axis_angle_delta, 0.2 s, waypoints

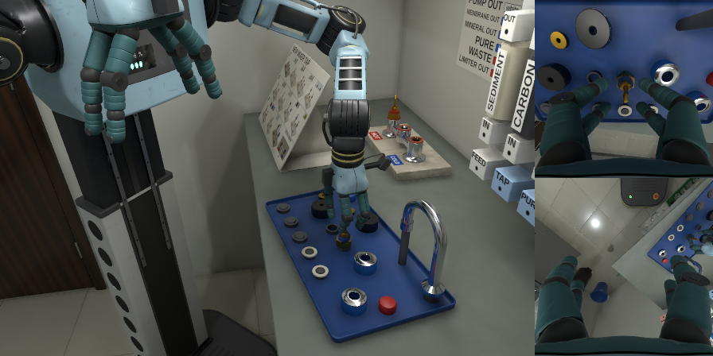R 366 -189 444, 0 0 -100, 0 100 0, 112, tips 19 -66 131, 19 66 131, -19 66 131, -19 -66 131. L 403 172 81, -1 0 -100, 80 -60 -1, 35, tips 18 25 131, 19 -25 131, -19 -25 131, -19 25 131. Base. Camera 717 -435 586, -56 66 -51, 79 61 -7

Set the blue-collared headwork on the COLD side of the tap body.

right position: 0.0 0.1 0.0
left position: 0.1 -0.4 -1.7; rotation: -0.52 -0.86 -0.04 0.5; gripper: 3.5; thumb: 0.0 0.0 0.0; index: 0.0 0.0 0.0; middle: 0.0 0.0 0.0; ring: 0.0 0.0 0.0
base: 0.0 0.0 0.0
